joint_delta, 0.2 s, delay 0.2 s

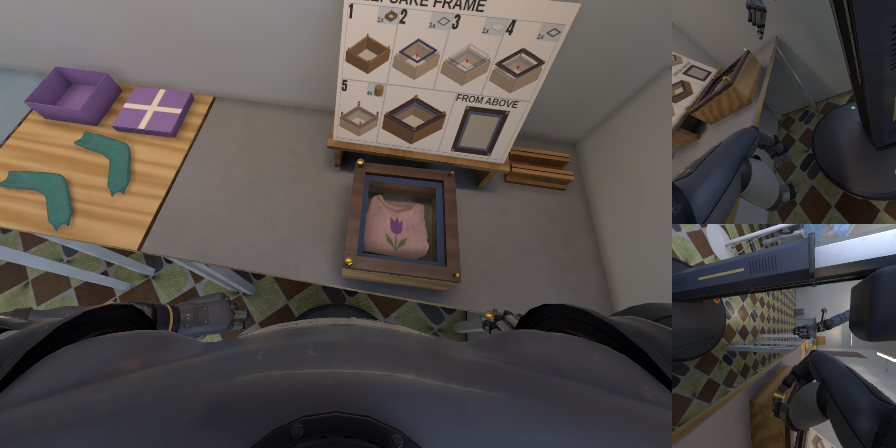R joints -60 12 47 131 102 -91 -151, 153 -296 880, 63 29 -72, -37 93 5, 4, tips 15 33 124, 16 58 126, 7 45 63, -10 43 56, -22 41 51. L joints -9 88 -66 135 16 -12 4, 145 236 788, 0 0 -100, -26 97 0, 28, tips 15 -25 125, 23 -68 126, 6 -69 126, -10 -40 66, -21 -39 60. Torso joints 730. Base. Head 0 66. Camera 109 0 1418, 41 0 -91, 0 -100 0

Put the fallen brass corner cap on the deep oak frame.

R549508498491534462456496t501512496i502488496m500499500r500500500l500500500 L500500500501499499501500t500500500i500500500m500500500l499500499 B500500500 E501500
